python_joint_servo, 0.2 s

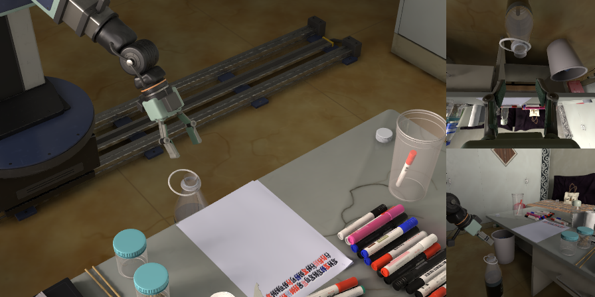R joints -22 61 37 11 -17 -26 26, 593 189 435, 58 10 -81, -16 99 0, 58. Torso joints 376. Camera 1593 -446 1446, -61 45 -65, 60 80 -1
arm.servo_j([-0.388, 1.061, 0.037, 0.011, -0.305, -0.459, 0.460])
arm.gripper.move(0.058)
torso.move(0.376)

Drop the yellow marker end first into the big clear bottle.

arm.servo_j([-0.388, 1.111, 0.030, 0.004, -0.279, -0.505, 0.432])
